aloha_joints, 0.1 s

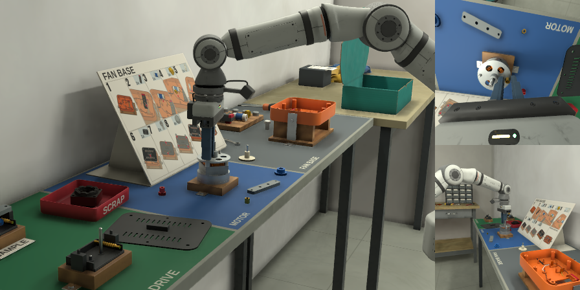R joints -44 47 58 0 75 14, 554 477 90, 0 0 -100, -50 86 0, 16. Torso joints 362. Camera -414 1533 498, 64 -72 -26, -74 -67 2
[-0.768, 0.826, 1.014, 0.001, 1.304, 0.242, 0.14, 0.362]

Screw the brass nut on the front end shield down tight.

[-0.768, 0.827, 1.012, 0.000, 1.304, -0.264, 0.14, 0.362]
